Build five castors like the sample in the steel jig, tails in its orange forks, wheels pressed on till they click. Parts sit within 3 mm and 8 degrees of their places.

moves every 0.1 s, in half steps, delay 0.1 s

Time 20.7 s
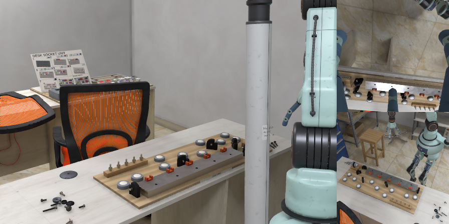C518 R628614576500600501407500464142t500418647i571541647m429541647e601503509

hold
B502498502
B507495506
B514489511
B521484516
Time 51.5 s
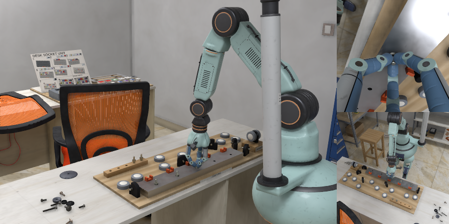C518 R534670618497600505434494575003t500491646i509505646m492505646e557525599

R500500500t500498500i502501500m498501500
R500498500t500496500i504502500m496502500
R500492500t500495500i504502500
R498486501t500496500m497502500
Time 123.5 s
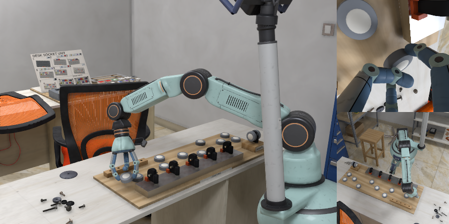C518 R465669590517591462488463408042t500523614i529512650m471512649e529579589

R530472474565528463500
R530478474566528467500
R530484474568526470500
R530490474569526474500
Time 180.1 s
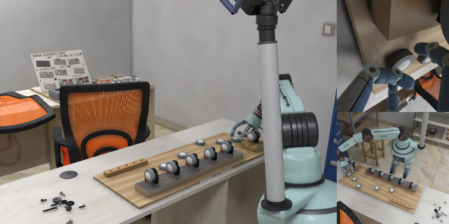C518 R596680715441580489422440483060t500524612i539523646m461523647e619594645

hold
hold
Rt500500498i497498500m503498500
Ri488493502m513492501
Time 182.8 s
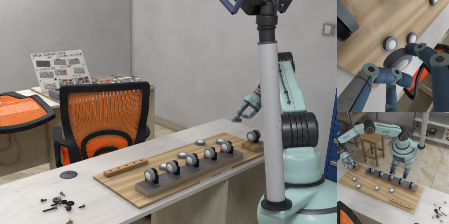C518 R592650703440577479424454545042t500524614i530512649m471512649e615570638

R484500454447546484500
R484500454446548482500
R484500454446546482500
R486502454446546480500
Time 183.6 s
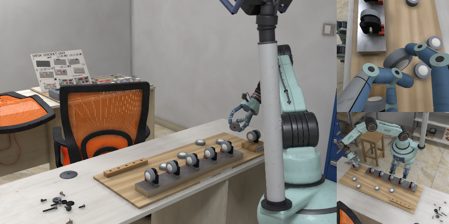C518 R586650683440570462477531592042t500524614i530512649m471512649e611562634

R485502456447542473500
R487514455446542471500
R487524455448538470500
R487530460453534472500
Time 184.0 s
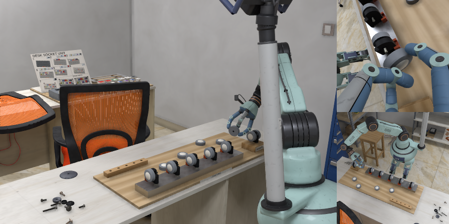C518 R582652673440565453516567573042t500523614i530512649m471512649e609560633

R488534468461528476500
R492530477473520483500
R496520486484512489500
R499508494493504494500
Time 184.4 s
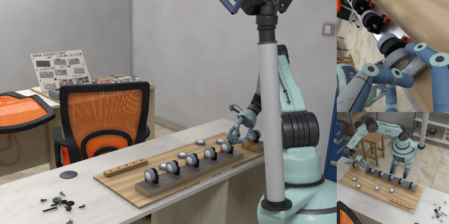C518 R580658665440561448542579544042t500524614i530512649m471512649e608563634

R499502498
R500500500500500500500
hold
R500502500
R499510498
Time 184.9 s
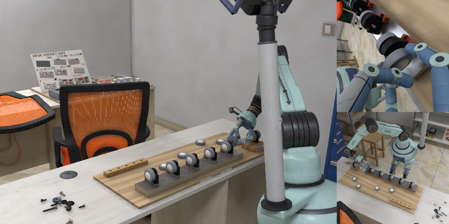C518 R580659664440561447545580541042t500523614i530512649m471512649e608563634

R496516495502500499500
R496514495
R496510495501500497500
R496506495
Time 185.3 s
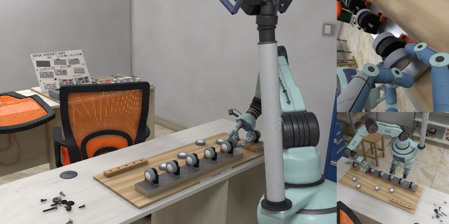C518 R579662664441561448545579541042t500523614i530512649m471512649e607564635

R493502494
R493500494
R493500494
R494500496
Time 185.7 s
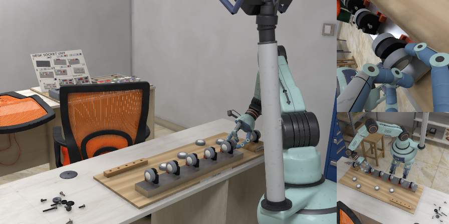C518 R578663663441562448546579542042t500524614i530512649m471512649e606563635

hold
hold
R500500500
hold
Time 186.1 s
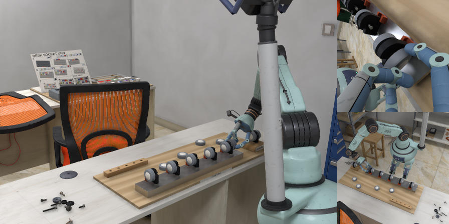C518 R577663662441562448546579542042t500523614i530512649m471512649e606563634

R496500495
R491500493
R490500491
R492500492
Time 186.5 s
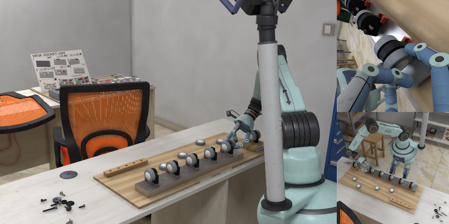C518 R576663661441562448546579542042t500524614i530512649m471512649e605563634

R493500494
R493502494
R497502499
R502502504
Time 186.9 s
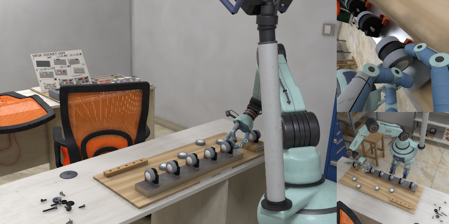C518 R575662660441562448546578542042t500523614i529512649m471512649e605561633

R504504505
R507502506
R503500503
R499500498
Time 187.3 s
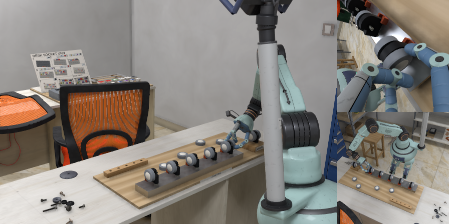C518 R576663661441562448546579542042t500523614i530512649m471512649e605563634

hold
hold
Ri509505500m492505500
Ri516509500m485509500
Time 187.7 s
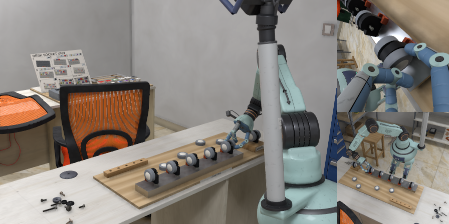C518 R576663661441562448546579542042t500524614i530512649m471512649e605562634

Ri516509500m484509500
Ri512508499m487508499
Ri500503498m499504498
Ri495501498m504501498
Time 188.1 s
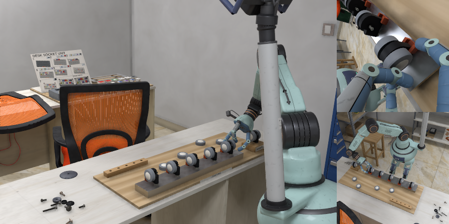C518 R576663661441562448546579542066t500523614i546521649m455521649e605562634

hold
Rt500501496i497500499m503500499
Rt500500495
Rt500500496
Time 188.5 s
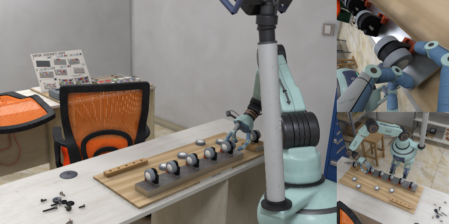C518 R576663661441562448546579542060t500524613i540522647m460522647e605562634

Rt500500498i499501500
hold
R500498500
R500494500
R500486500t500500501
R499476503502500499500
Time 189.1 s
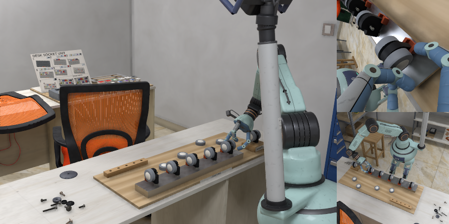C518 R576662661441562448546579542060t500524609i539523647m461522647e605562634

R498470505505500496500t500500502
R496472515511500486500
R493482525522500475500t500500502
R489498535532500462500t500500502
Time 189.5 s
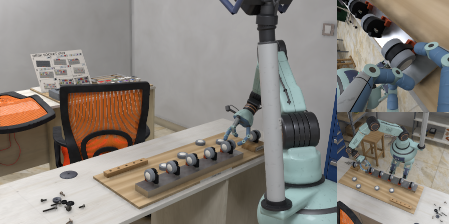C518 R576657663444567451550574545060t500524611i539523647m461522647e604557630

R487512545542500451500t500500502
R484520548549500446500t500500502
R484522548551500443500
R483526556553500442500
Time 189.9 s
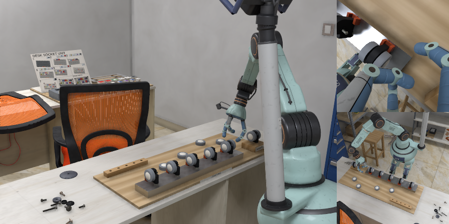C518 R574659672471592474569538562060t500524614i539523647m461522647e595547621

R481532561551500443500t500500498
R479536568550500443500
R476540574549500446500t500500498
R477540571545500452500
